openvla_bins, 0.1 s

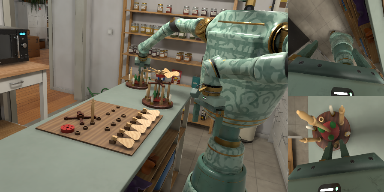R -15 -175 1797, -5 75 66, 99 12 -6, 23. L 221 106 870, -9 95 31, -40 -31 86, 110. Base. Camera 504, 10 -95 -30

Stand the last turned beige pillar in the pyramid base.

128 119 124 128 128 128 54 128 128 128 128 128 128 255 128 128 128
